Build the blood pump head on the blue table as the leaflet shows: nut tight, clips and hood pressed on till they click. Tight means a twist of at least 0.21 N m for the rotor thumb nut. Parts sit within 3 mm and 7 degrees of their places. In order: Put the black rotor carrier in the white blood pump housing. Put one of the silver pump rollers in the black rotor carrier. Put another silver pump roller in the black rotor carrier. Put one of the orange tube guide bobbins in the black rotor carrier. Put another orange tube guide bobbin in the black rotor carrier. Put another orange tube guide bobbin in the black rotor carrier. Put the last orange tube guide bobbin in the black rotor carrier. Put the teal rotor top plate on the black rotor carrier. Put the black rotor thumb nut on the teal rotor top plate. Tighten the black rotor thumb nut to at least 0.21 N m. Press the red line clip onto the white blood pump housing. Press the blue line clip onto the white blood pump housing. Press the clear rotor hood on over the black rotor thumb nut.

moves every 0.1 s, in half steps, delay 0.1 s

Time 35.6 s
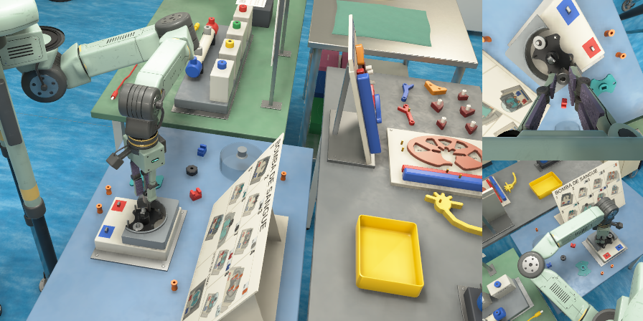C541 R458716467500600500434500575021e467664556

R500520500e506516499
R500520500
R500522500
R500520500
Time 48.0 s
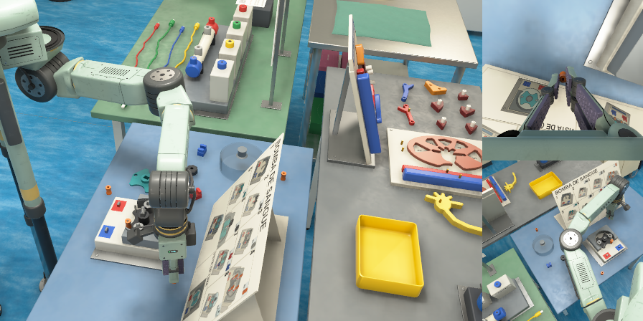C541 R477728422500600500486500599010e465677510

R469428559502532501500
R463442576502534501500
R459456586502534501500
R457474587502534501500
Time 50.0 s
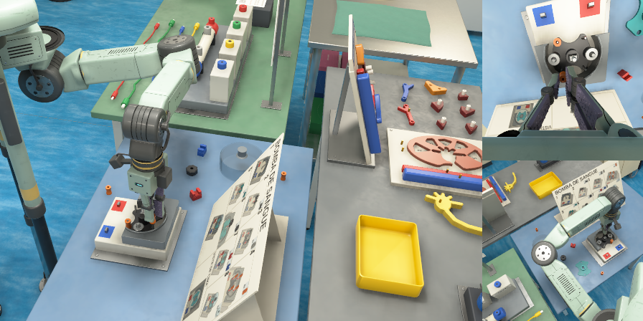C541 R462717451500600500532500595010e470670540

R498512499
R500514500
R500516500
R500518500
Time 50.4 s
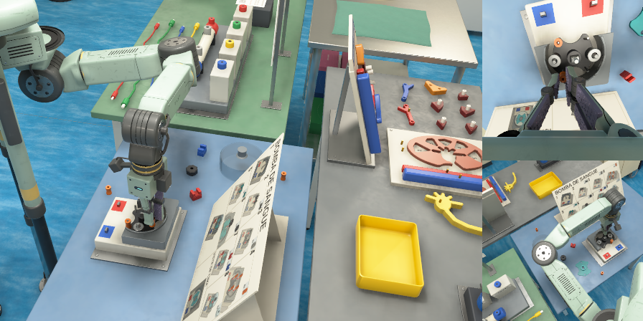C541 R462719450500600500532500595010e470671539

R500518500
hold
R500504500
hold
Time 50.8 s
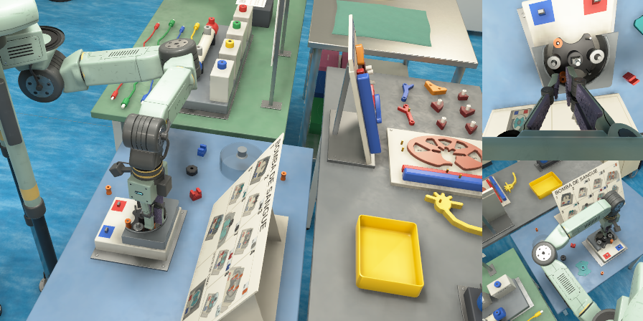C541 R462722450500600500532500595010e471673539

hold
R500500500500500500510
hold
hold
hold
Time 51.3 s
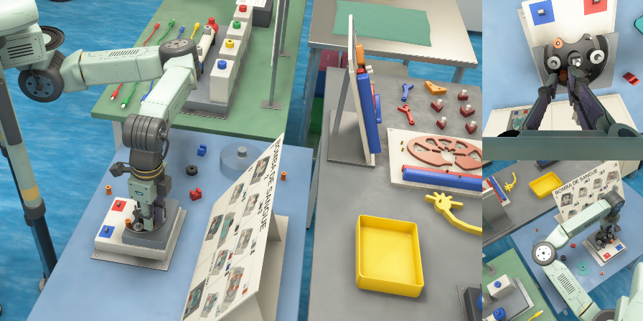C541 R462722450500600500532500595020e471673540

R500488500
R499464502500496500500
R488446514500490500500
R470440537500482500500
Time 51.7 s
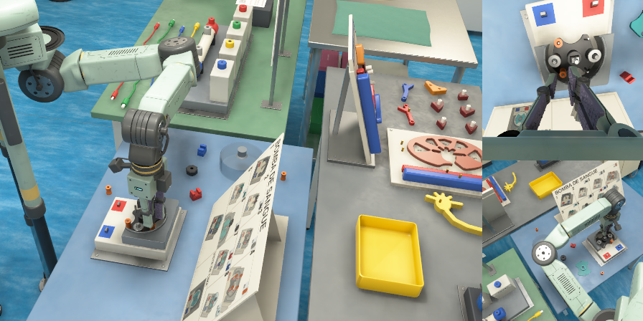C541 R462717451500600500530500595020e470671539

R451456561500478500500e493476549
R436480580500474500500e494486566
R427508586502472501500
R427524586502472501500
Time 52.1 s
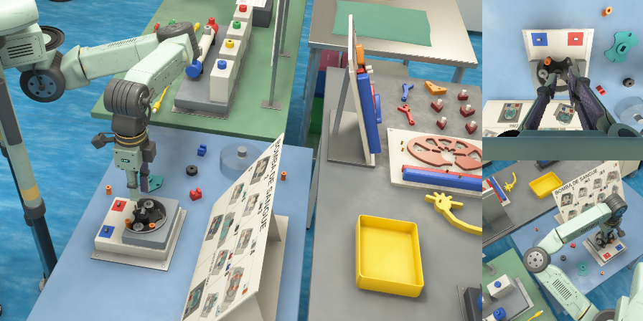C541 R451710464501600500514500599020e469666549

R429534587502474501500
R429540587501474503500
R432548582501472503500
R437556575501474503500
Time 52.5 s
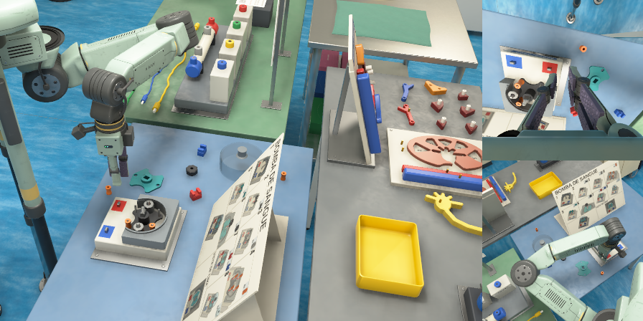C541 R437717481501600499495501600020e467666564

R451558558502478501500
R469550535502484501500
R487538515
R494520505
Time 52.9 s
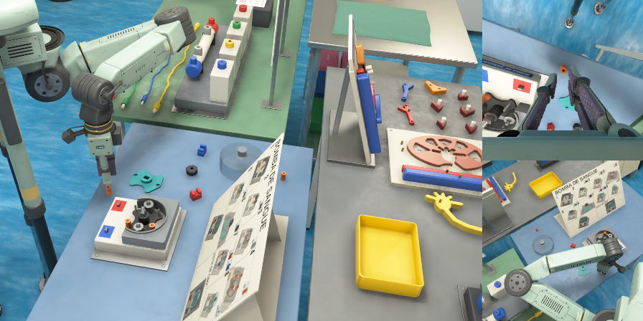C541 R428728491501600500481500598020e464668574

R499506502
hold
hold
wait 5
R501514496500498500500
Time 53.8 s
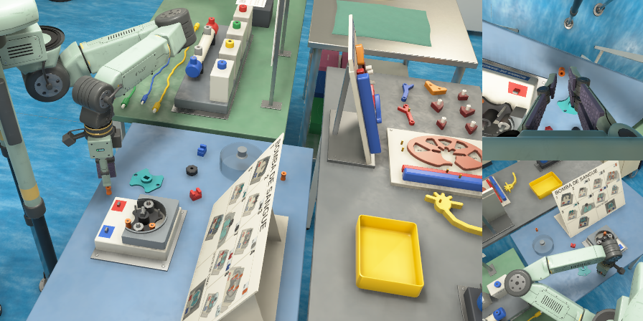C541 R428730492500600500481500598020e464669574

R501528496
R499532497
R500526500
R500516500
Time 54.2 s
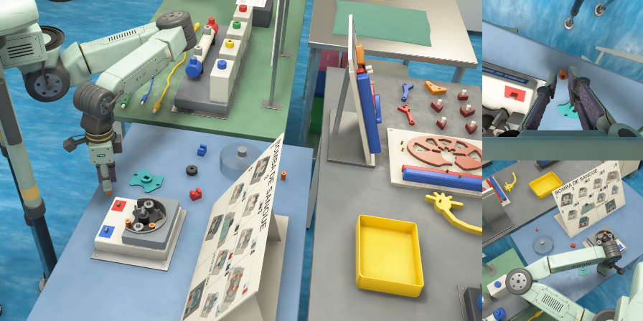C541 R428734491500600500480500598020e465671573

hold
hold
hold
R500500500500500500479
hold
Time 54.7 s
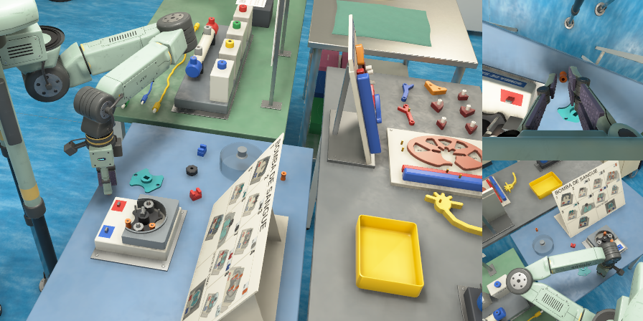C541 R428736491500600500480500598020e466672573

hold
hold
hold
hold
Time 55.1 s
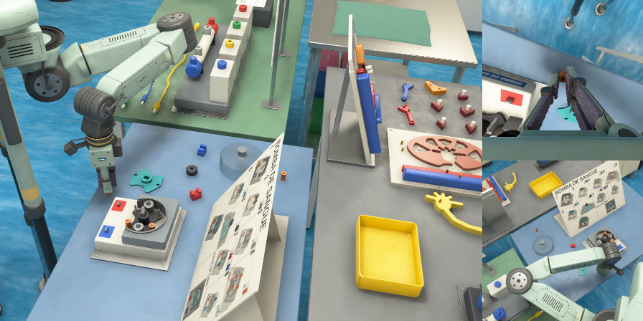C541 R428736491500600500480500598011e466672573

hold
hold
R500490500500498500500
R501472498500496500500
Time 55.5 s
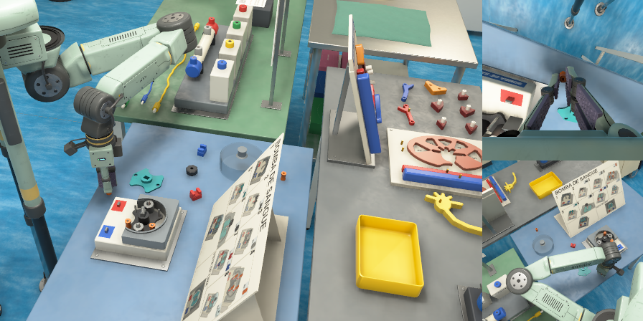C541 R428736491500600500480500598010e466672573

R511452488500490500500
R526440472500478500500
R539436454500470500500
R548440443500466500500
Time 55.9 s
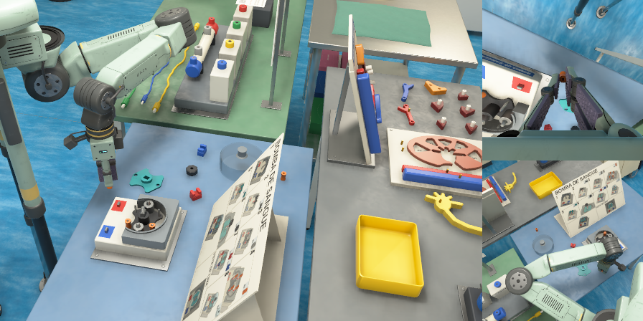C541 R430727489500600500472500596010e465667572

R554446435500466500500
R558452433500464500500
R556464432498466499500
R556478436498468499500
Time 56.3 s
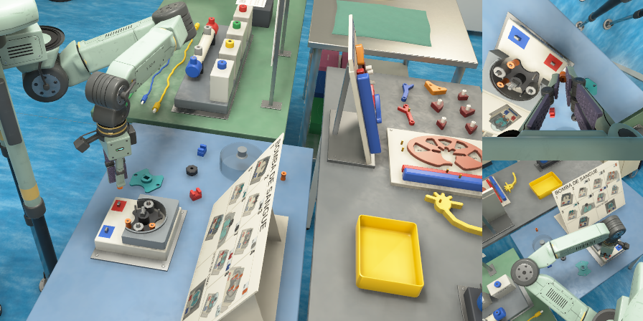C541 R441716476499600501450499586010e465660563

R544498450498476499500
R525518471498484499500
R510524490499492497500
R502516497
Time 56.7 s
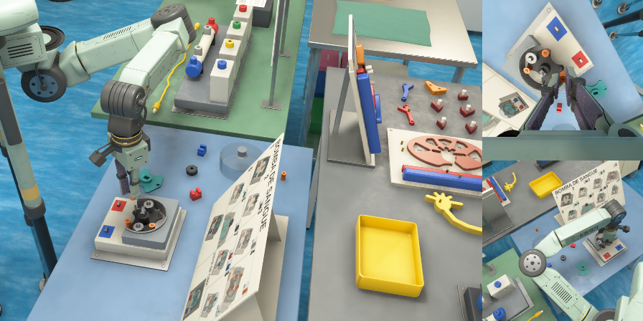C541 R450714465499600500435499576010e466658554

hold
hold
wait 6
R502502501
R502506501
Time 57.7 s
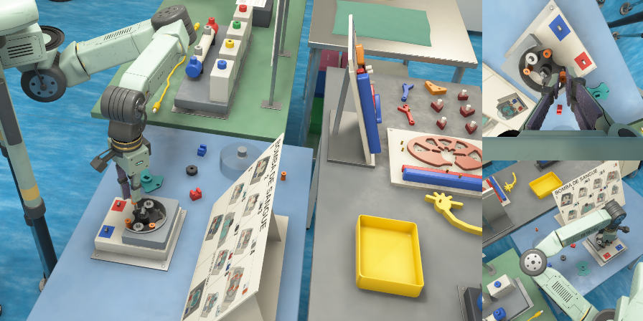C541 R450716465500600500434500575010e466658554

R502510501
R500512500
R500514500
R500514500
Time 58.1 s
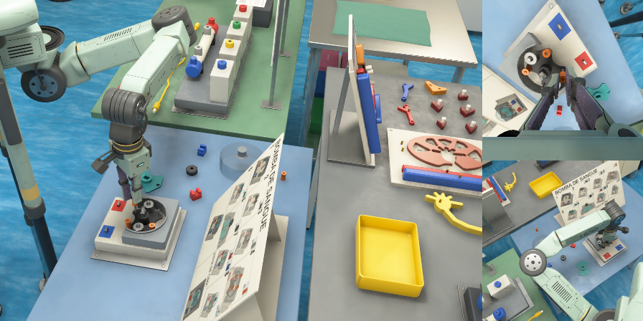C541 R450718465500600500434500575010e466659554

R500516500
R500518500
R500512500
hold
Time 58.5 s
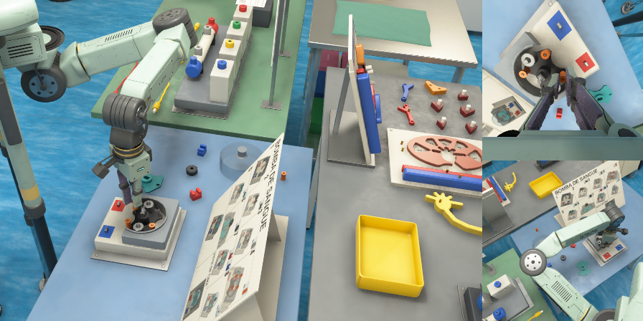C541 R450721465500600500434500575010e467660554

hold
R500500500500500500510
hold
hold
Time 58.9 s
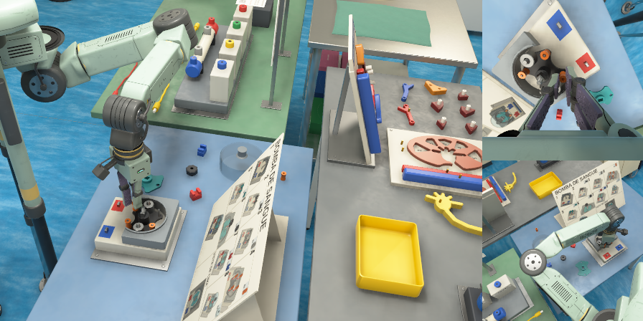C541 R450722465500600500434500575011e467661554

hold
R499496502
R501480506500496500500
R504464515500492500500
